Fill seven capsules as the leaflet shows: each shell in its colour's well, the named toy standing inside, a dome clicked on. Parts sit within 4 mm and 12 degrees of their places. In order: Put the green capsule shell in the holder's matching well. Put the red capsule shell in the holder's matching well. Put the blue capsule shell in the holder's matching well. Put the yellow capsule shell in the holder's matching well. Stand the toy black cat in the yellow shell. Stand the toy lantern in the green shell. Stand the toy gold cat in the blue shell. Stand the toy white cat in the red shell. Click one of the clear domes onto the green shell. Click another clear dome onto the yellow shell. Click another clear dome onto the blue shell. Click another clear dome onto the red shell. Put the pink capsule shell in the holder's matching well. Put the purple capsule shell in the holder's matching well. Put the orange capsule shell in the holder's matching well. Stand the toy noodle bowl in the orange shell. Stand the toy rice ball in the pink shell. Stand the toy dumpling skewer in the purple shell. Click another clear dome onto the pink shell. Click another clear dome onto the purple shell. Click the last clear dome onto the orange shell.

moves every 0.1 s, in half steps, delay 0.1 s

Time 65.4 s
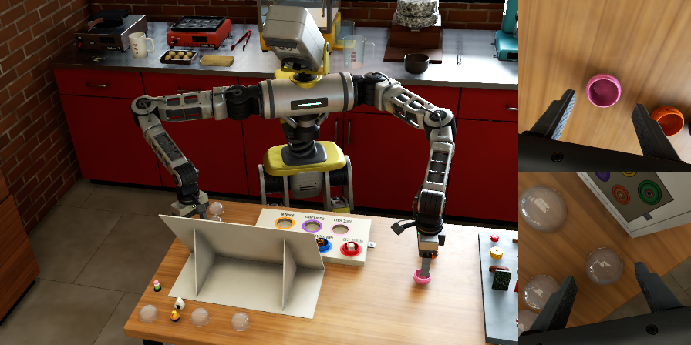C533 R431793610500600500429500429070e396712668 L597787553500600500517500599068e618714620

R502528500
R500518500
R500510500
hold
hold
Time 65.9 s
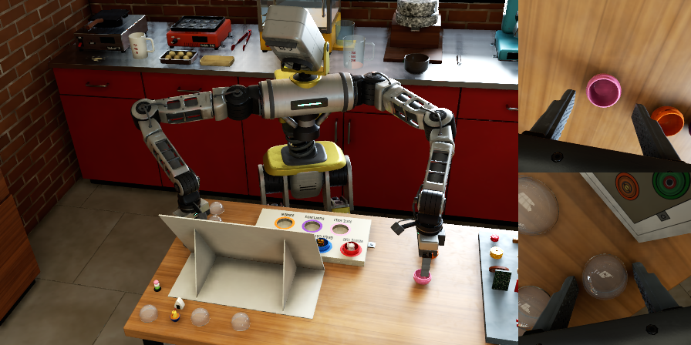C533 R431800610500600500429500429066e397713665 L597787553500600500517500599068e618714620

R500500500500500500474
hold
hold
hold
R500496500
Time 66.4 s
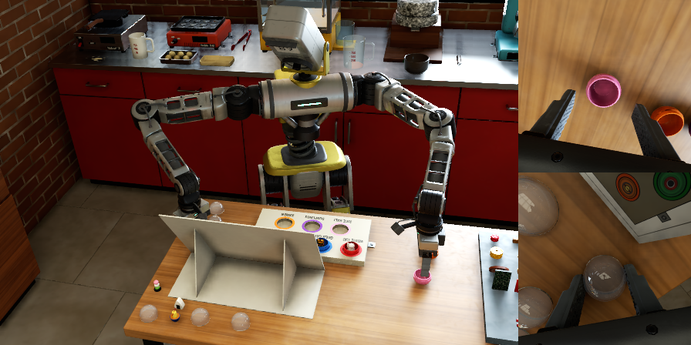C533 R431800610500600500429500429046e397713665 L597787553500600500517500599068e618714620

R500480500
R504462501500500500490
R521442498
R542432494
R568446487
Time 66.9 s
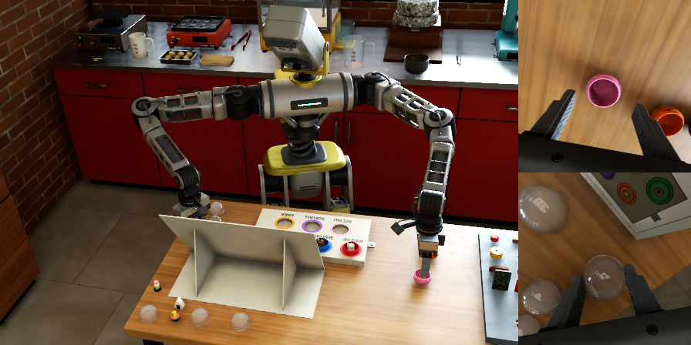C533 R433792610500600500429500429045e397712667 L597787553500600500517500599068e618714620

R591470485
R601486483e519520414
R604494482e526514407
R605498482
R605502486
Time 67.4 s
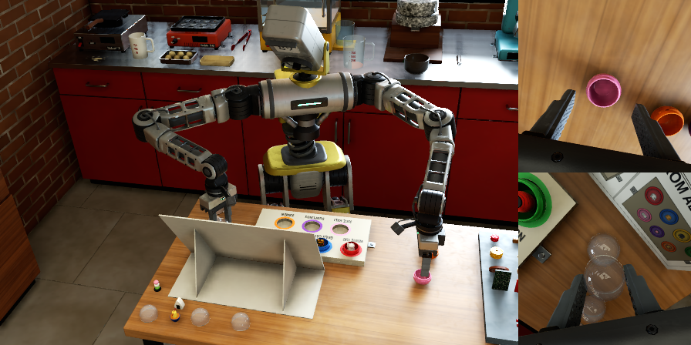C533 R456783606500600500429500429045e401716650 L597786553500600500517500599068e618713620

R603500486
R597500484
R576500488
R551500492
R525500495
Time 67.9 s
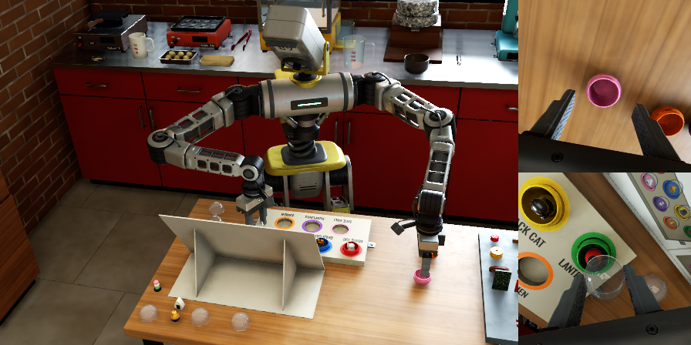C533 R482783602499600500429500429045e415722626 L597787553500600501517499599068e618714620

hold
R500500500500500498500
hold
R498502502
R500514502
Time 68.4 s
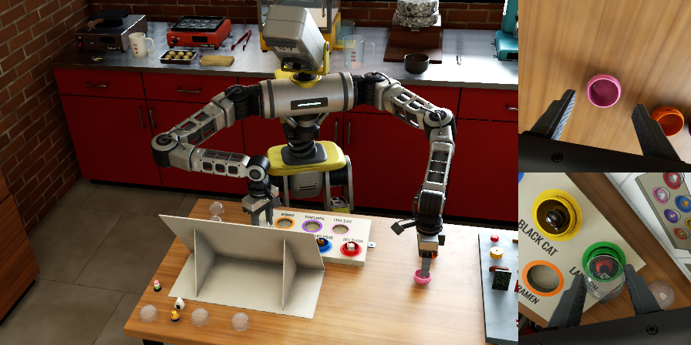C533 R485783601500600500429501429045e417722624 L597787553500600500517500599068e618714620

R499526504
R499530504
R500528502
R502522502
R500516500
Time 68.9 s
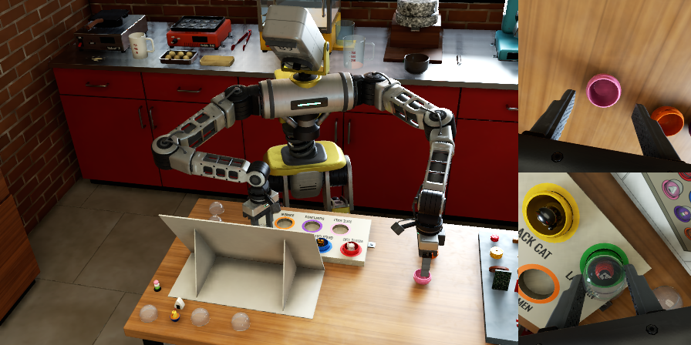C533 R485789602500600500429501429047e417725624 L597787553500600500517500599068e618714620

R500520500
R500526500
R500520500
R500518500500500500500
R500510500
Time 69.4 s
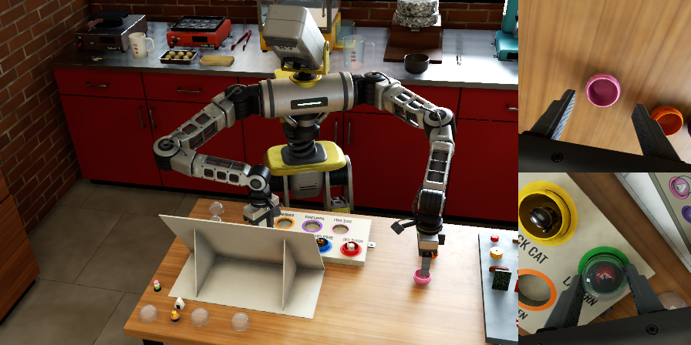C533 R485792602500600500429500429049e418726624 L597786554500600500517500599068e618713620

R500502502
R500500502
hold
R500500500
hold
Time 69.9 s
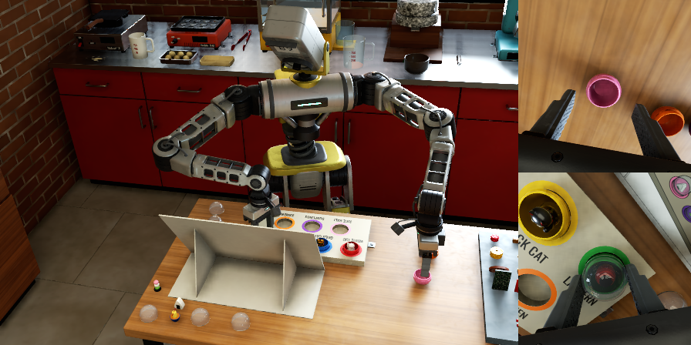C533 R485792602500600500429500429049e418726625 L597787553500600500517500599068e618714620

R500500500500500500513
hold
R500496500
R500480500
R496460499500502500500e496476499
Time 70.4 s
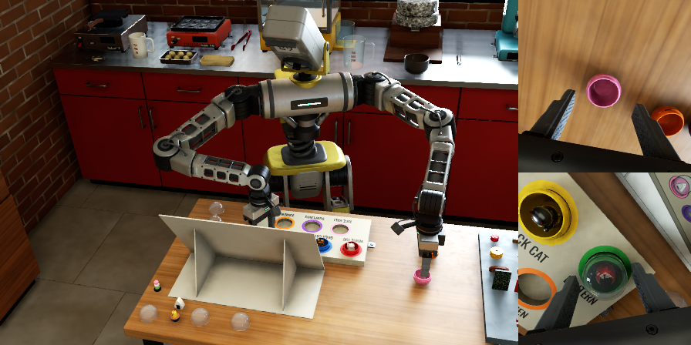C533 R485791602500600500429500429062e418726625 L597787553500600500517500599068e618714620

R480438500500506500500
R459430502500510500507
R430456503500518500500
R407494504500522500500
R401528505502524500500
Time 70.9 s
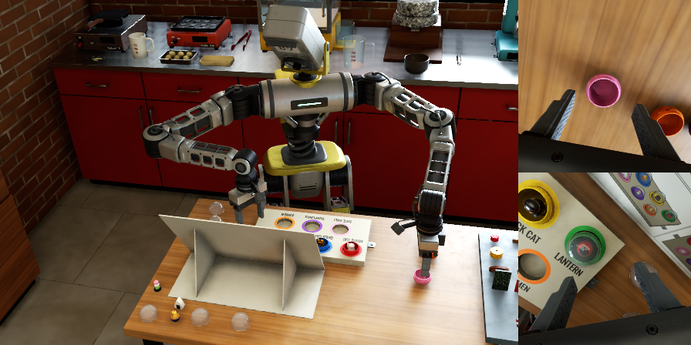C533 R474778602501600499422500437069e410719632 L597787553500600501517500599068e618714620

R412546503502522500500
R434546503500516502500
R457534502500510502500
R480518500
R494506501500502500500
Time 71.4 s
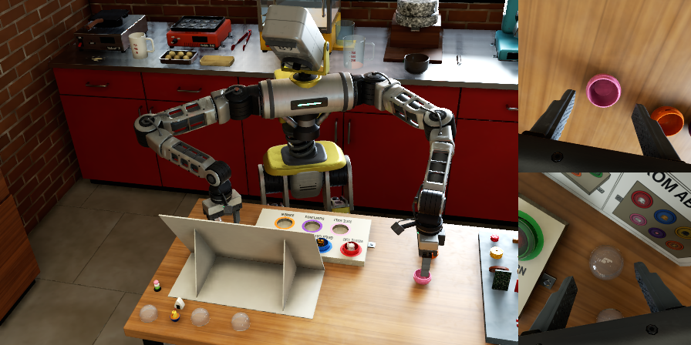C533 R456788603500600500413500450069e401718648 L597787553500600500517500599068e618714620

R500500500
hold
R500502500
R500520500
R502538502
R502542502
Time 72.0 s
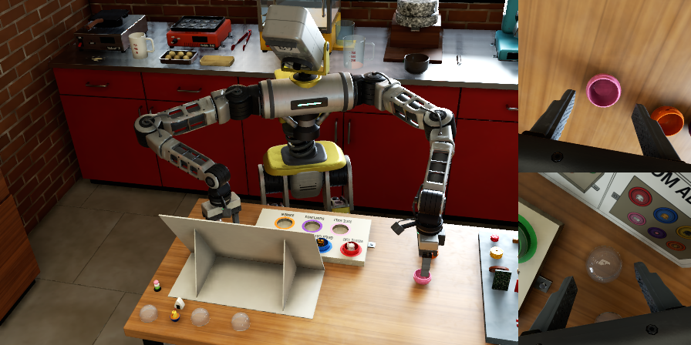C533 R455791603500600500413500450069e401718648 L597787553500600500517500599068e618714620

R500538500500500500497
R500530500
R500520500
R500510500
R500502500
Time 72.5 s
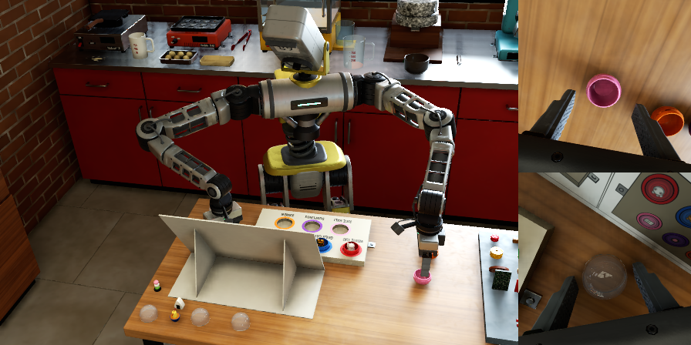C533 R455799604500600500413500450066e402721646 L597787553500600500517500599068e618714620

hold
R500498500500500500474
R500500500
hold
hold
R500496500
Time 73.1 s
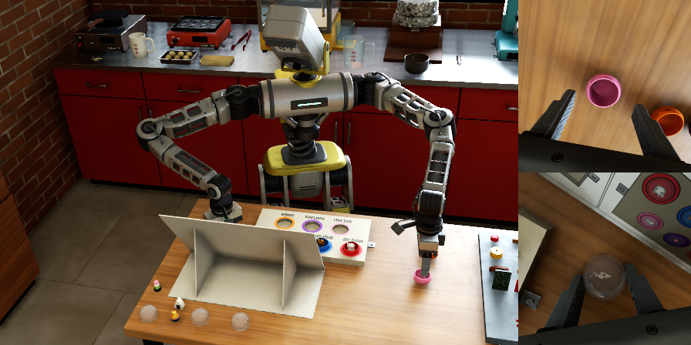C533 R455799604500600500413500450047e402721646 L597787553500600500517500599068e618714620

R500480500
R502458500
R512432502500500500490
R526416503
R556430507e513488466
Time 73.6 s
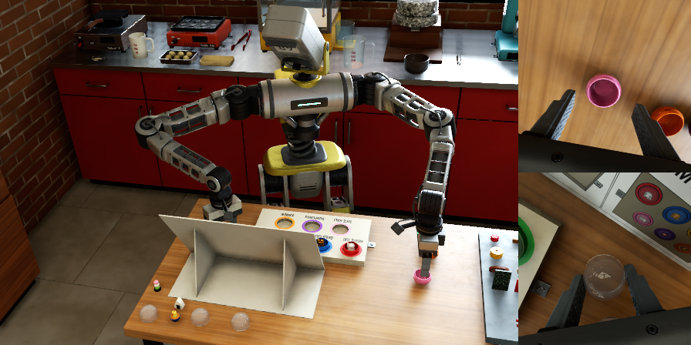C533 R457791604500600500413500450047e402719648 L597787553500600500517499599068e618714620

R587456511e532498433
R604478508e548512414
R607494503e561516408
R606500490
R605502476
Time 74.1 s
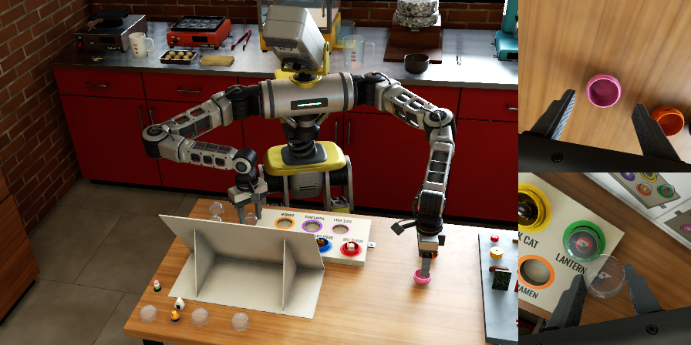C533 R482780605500600500413500450046e416720625 L597786553500600500517500599068e618713620

R601510465
R593516461
R571516469
R547514479
R523510488
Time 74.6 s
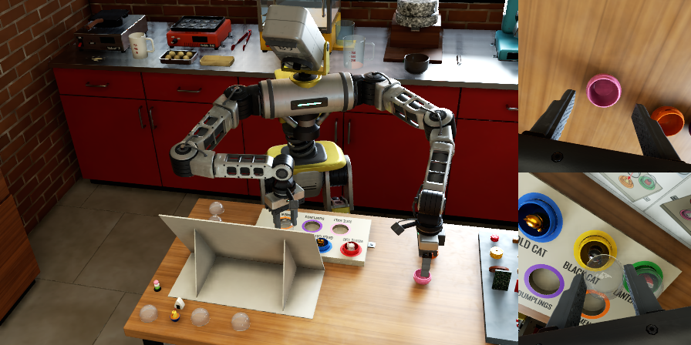C533 R504782597499600501413500450046e434724611 L597787553500600501517499599068e618713620

hold
hold
hold
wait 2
R498500502
hold
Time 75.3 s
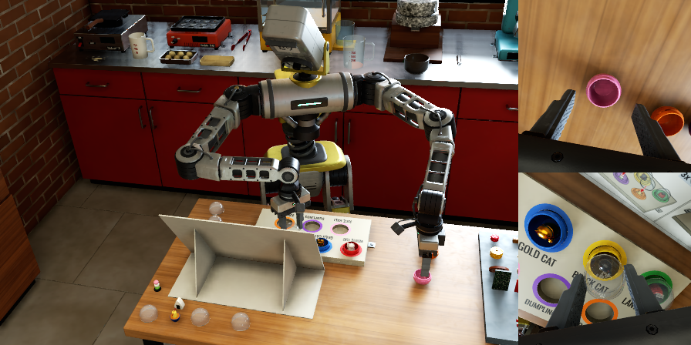C533 R507783596500600500413500450046e437725610 L597787553500600500517500599068e618713620

hold
hold
R500514500
R500528500
R502532500
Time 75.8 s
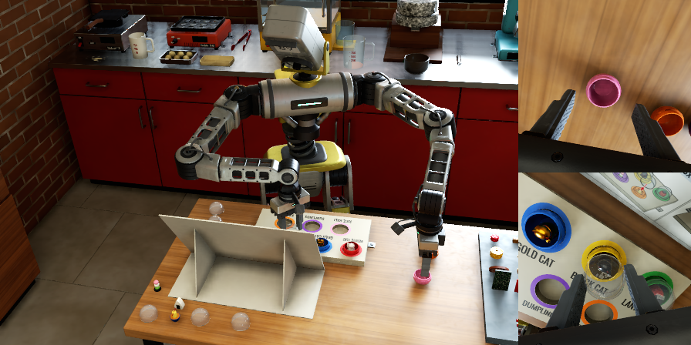C533 R507786596500600500413500450046e436726610 L597787553500600500517500599068e618713620

R502528498
R500522498
R500516500
R500520500
R500524500
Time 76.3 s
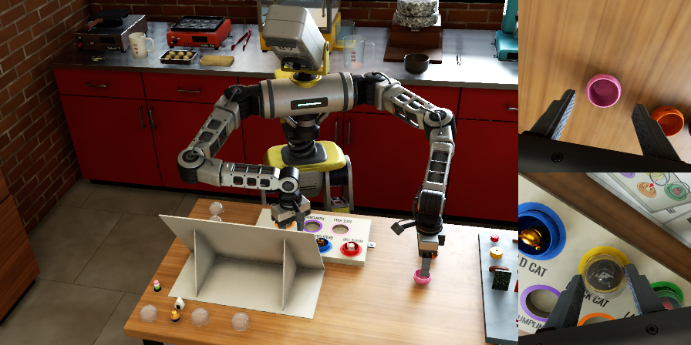C533 R507792596500600500413500450050e437729611 L597786553500600500517500599068e618713620

R500524500
hold
R500512502
R500502502
hold
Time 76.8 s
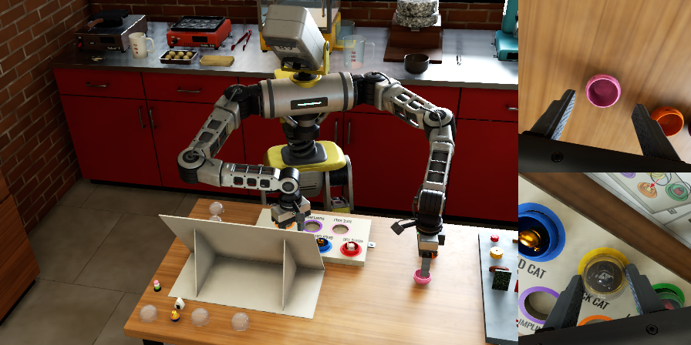C533 R507792596500600499413500450050e437730611 L597787553500600500517500599068e618714620

hold
hold
hold
R500500502500500500511
hold
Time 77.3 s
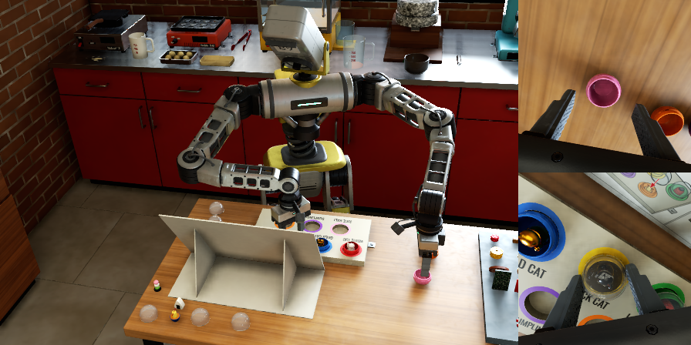C533 R507792596500600500413500450061e437730611 L597787553500600500517500599068e618713620

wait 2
R500498498
R500484498e499484496
R498466502
R482446511502500500500
R466436520504500501503
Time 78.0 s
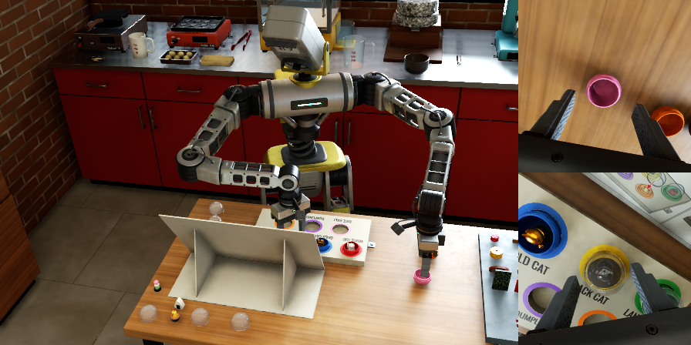C533 R507789596500600500413500450062e437727610 L597787553500600501517499599068e618714620

R441450531504500503500
R422470542505500505500
R415486548509500506500
R413496550509500504504
R413500550509500504500
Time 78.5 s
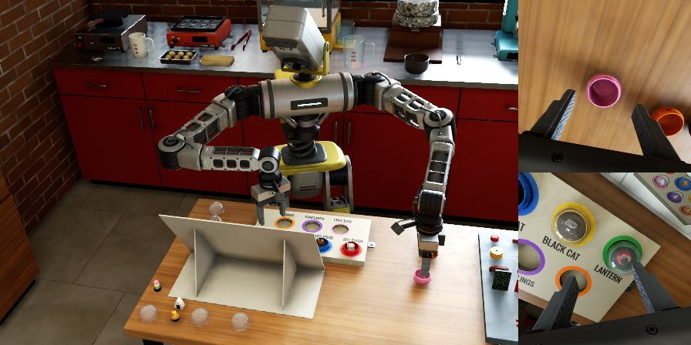C533 R490777605497600504413500450065e422721619 L597787553500600500517500599068e618714620

R413502550507500505500
R413504550507500505500
R411508550509500506500
R413514548509500506500
R415522546507500505500
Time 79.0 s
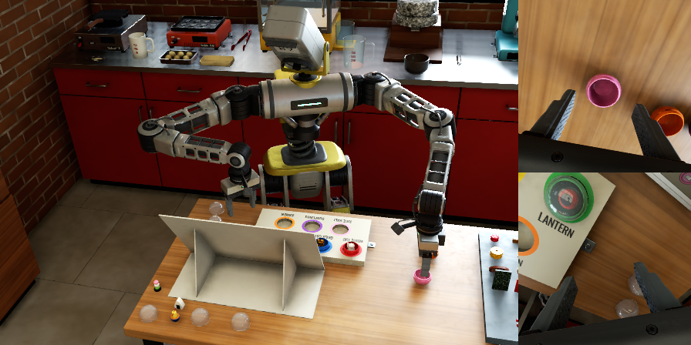C533 R466778619494599511413500450069e404718642 L597787553500600501517499599068e618714620

R420532545507500505500
R429538541507500504500
R447534530505500503500
R466526520
R484514509
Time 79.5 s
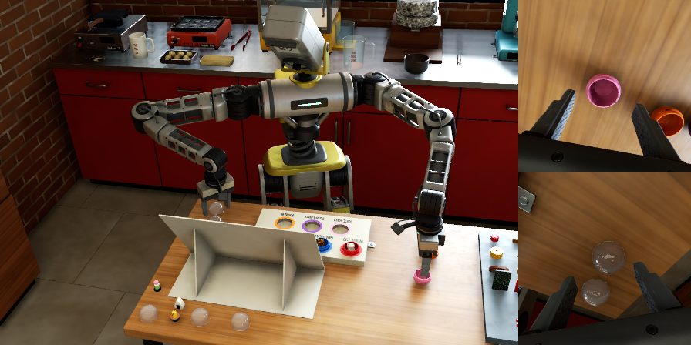C533 R447786630490598517413500450069e397714664 L597787553500600500517500599068e618714620

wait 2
R500500498
hold
R500510500
R500530502
R500542502502500500500
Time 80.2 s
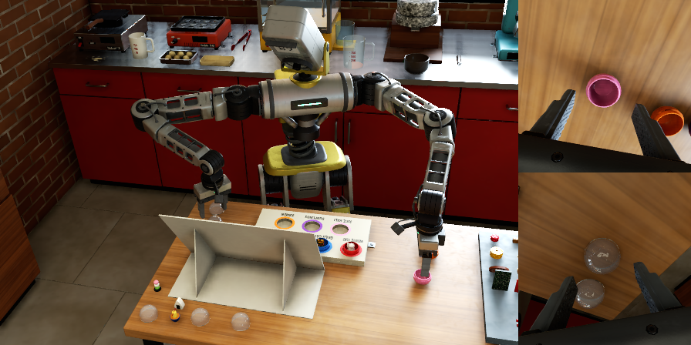C533 R445789631490598518413500450069e397713665 L597787553500600500517500599068e618714620

R500542502
R502534502500500500497
R500524500
R500514500
R500506500
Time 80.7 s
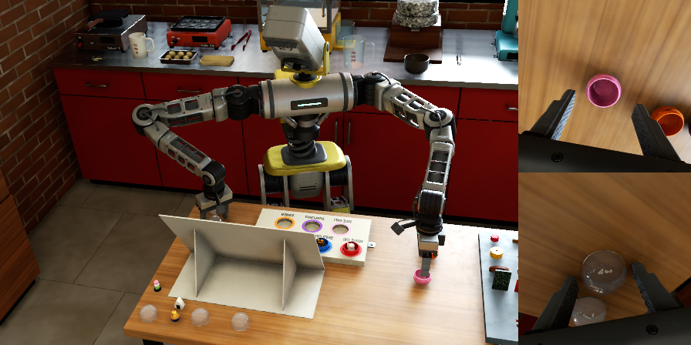C533 R444799632490598518413500450066e397716661 L597787553500600500517500599068e618714620

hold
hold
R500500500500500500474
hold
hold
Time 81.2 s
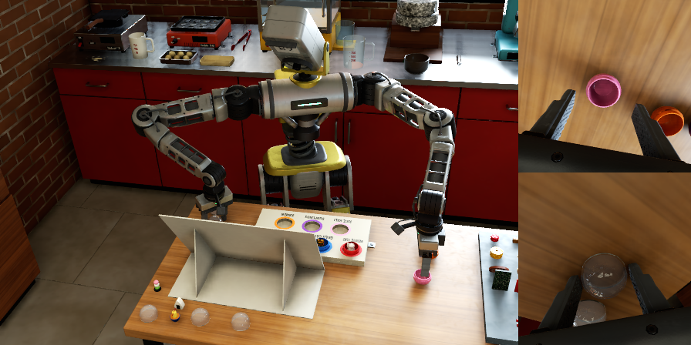C533 R444799632490598518413500450048e398716661 L597787553500600500517500599068e618714620

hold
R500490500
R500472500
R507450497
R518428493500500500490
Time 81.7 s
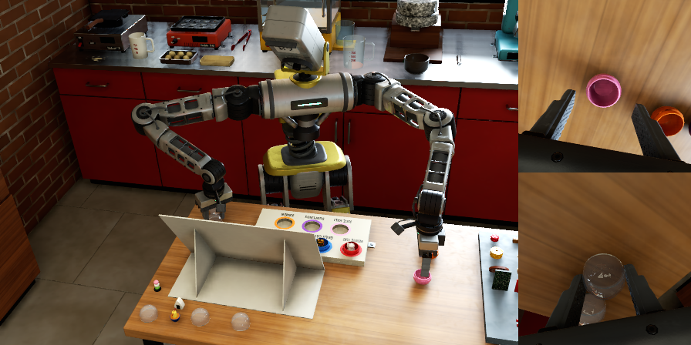C533 R445795632490598518413500450047e397715662 L597787553500600500517499599068e618714620

R537426489
R565442482
R585464474e528516398
R594480470
R596492470500500500490
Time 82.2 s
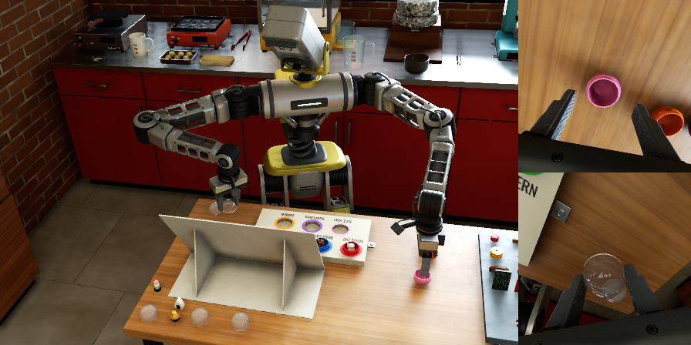C533 R460780627489598518413500450046e400716651 L597787553500600500517499599068e618714620

R598498470500500500490
R596500466500500500490
R595500464
R593500461
R590500457
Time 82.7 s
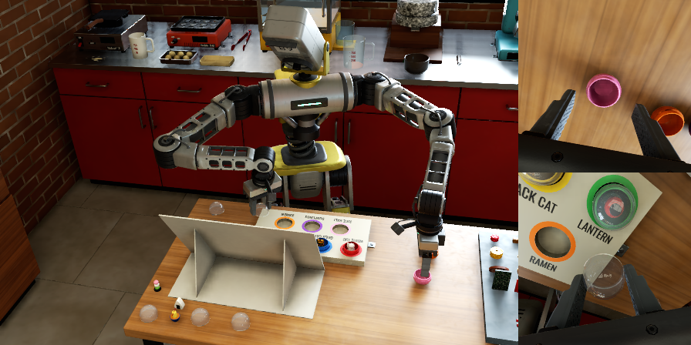C533 R486780618489598518413499450046e419722622 L597787553500600500517500599068e618714620

R589500450
R586500446
R585502443
R583504443498500498500
R581508443
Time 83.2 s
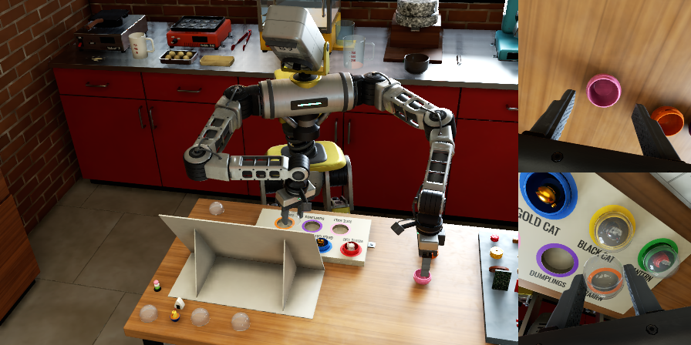C533 R510780603489598519413500450046e443725607 L597787553500600500517500599068e618714620

R577514442
R565516450
R548514465
R527510479
R510506490
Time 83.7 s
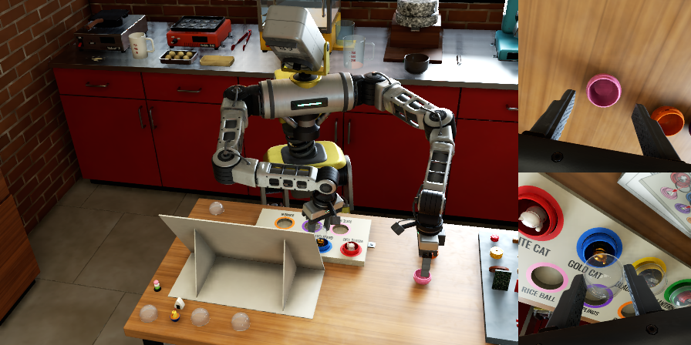C533 R528783591489598518413500450046e464726602 L597787553500600500517500599068e618714620

hold
hold
hold
R500514500
R500526502
R500530502
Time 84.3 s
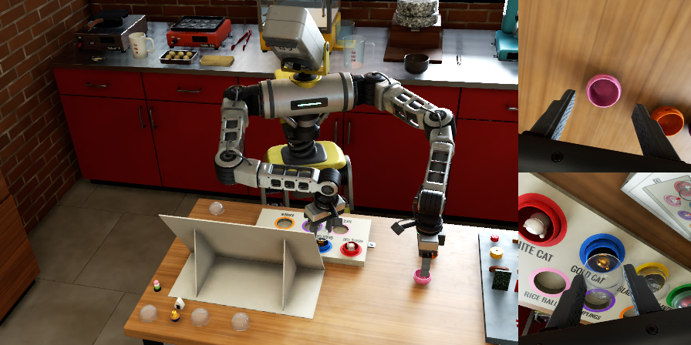C533 R528786590490598518413500450046e465727602 L597787553500600500517500599068e618714620

R500528500
R500522500
R500516500
R500518500
R500524500
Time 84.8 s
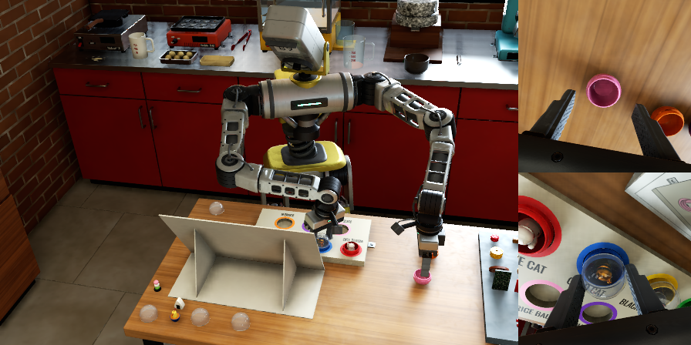C533 R528791591490598518413500450049e466730603 L597787553500600500517500599068e618714620

R500522500
R500520500
R500510500
R500502500
R500500500
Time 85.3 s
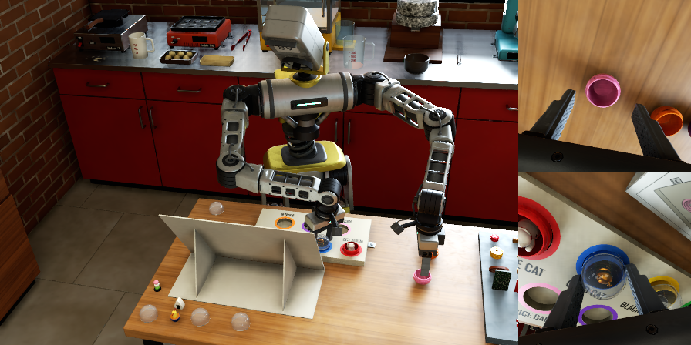C533 R528792591489598518413500450050e466730603 L597787553500600500517500599068e618714620

hold
hold
hold
R500500500500500500511
hold
hold
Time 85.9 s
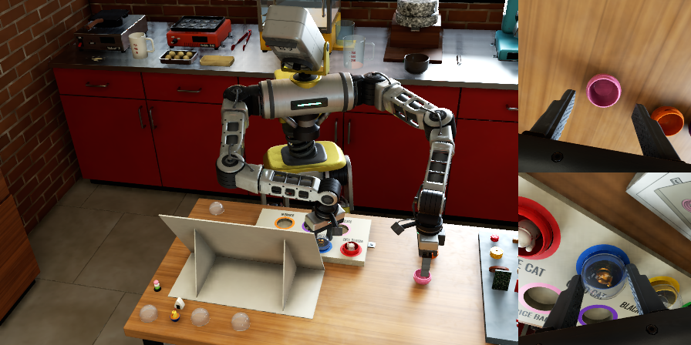C533 R528792591490598518413500450062e466730603 L597787553500600500517500599068e618714620

hold
R500496500
R500480500
R496460501
R478444510498496500500
R454436517496488497503
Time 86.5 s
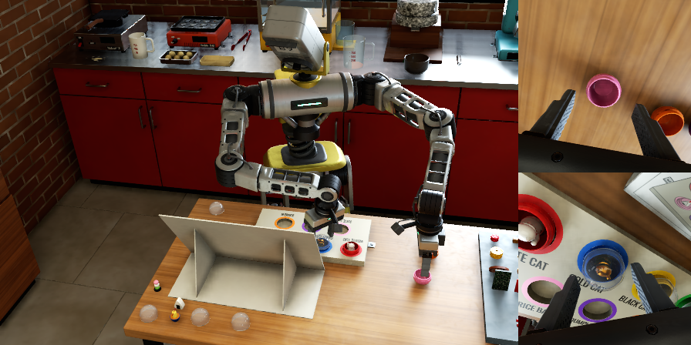C533 R528788591490598518413500450062e465728602 L597787553500600500517500599068e618714620

R429452527493476495500
R412474534491464492500
R405490536490458490500e391480534
R405496536488456489500e387486547
R405500538490456488500e388492561
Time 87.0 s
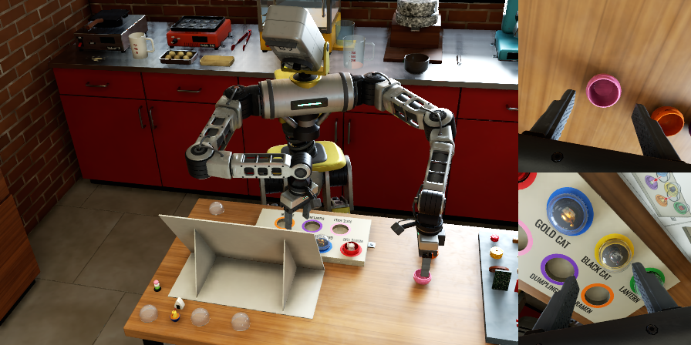C533 R509777598493599508429500430065e442721607 L597787553500600501517499599068e618714620

R407502539492456488503
R407502539493456486500
R407500539494456487500
R407500539494456487500
R408500541497456485500
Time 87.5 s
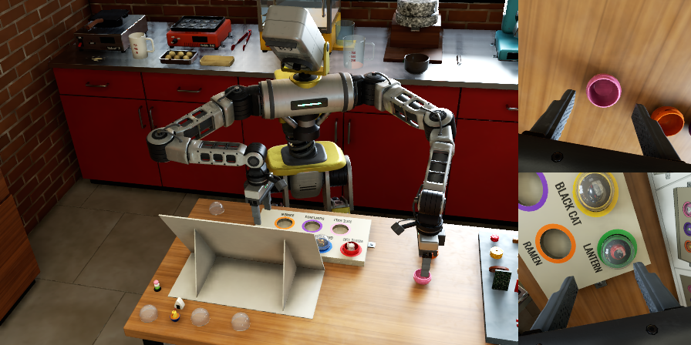C533 R483777609504600498463500407068e412719630 L597787553500600501517499599068e618714620

R408500543499456484500
R409500547499456484503
R414500554499456485500
R420500564501456486500
R437504579503456484500e506472624
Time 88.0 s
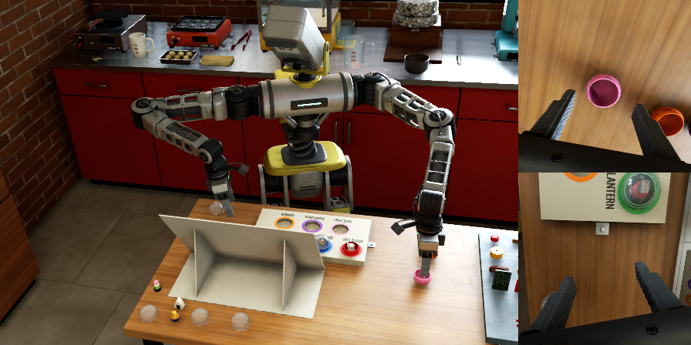C533 R459777622520598501504500400071e396711670 L597787553500600501517499599068e618714620

R456512591503456484500e518476607
R470530592505456485500e516476583
R479544586507458487500e515482550
R484544562506470491500
R490534543503482495500
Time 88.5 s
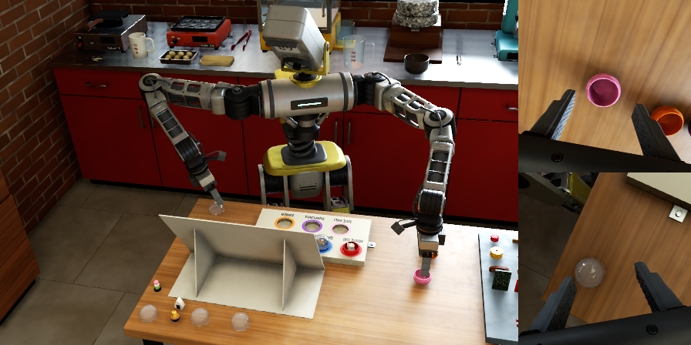C533 R447783645532594514543500410071e400704696 L597786553500600500517500599068e618714620

R494518521
hold
hold
hold
hold
R502520500
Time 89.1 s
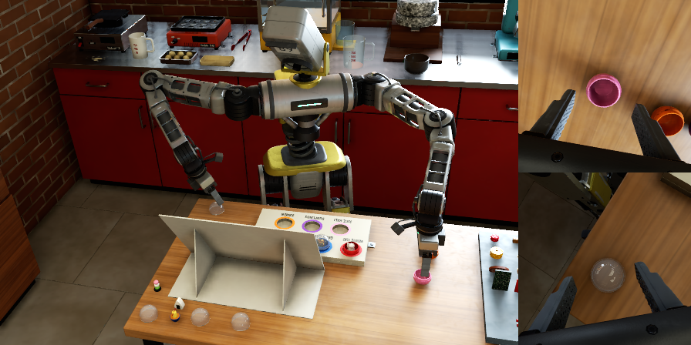C533 R446788651533593518550500413071e400703698 L597787553500600500517500599068e618714620

R502538500502500500500
R502544500
R502540500500500500495
R500530500
R500518500
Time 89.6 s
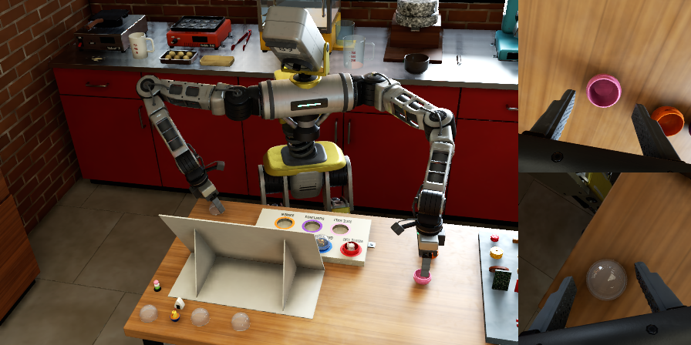C533 R446796651533593519550500413066e398704691 L597787553500600500517499599068e618714620

R500510500
hold
hold
R500498500500500500474
hold
